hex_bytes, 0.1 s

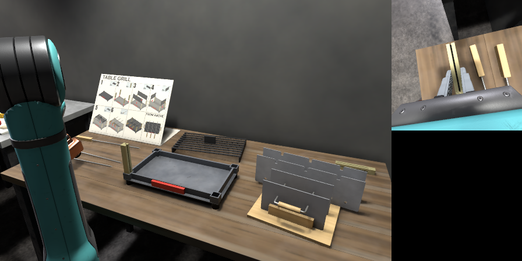R -613 499 968, -43 88 19, 41 0 91, 19. Base. Camera 546, -1 39 92, 100 2 0

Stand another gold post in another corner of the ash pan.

7167BA77284080177BFF2800800800
